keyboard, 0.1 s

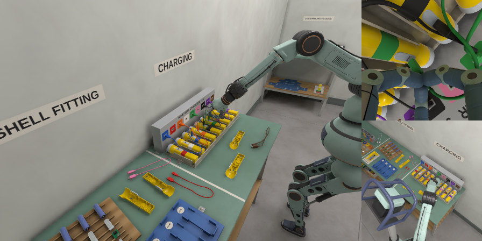R 151 594 994, -51 79 35, -71 -61 35, 0, tips 0 -6 131, 8 4 133, -8 4 133. Base. Camera 679, -2 53 85, 100 4 0

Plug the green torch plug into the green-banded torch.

-
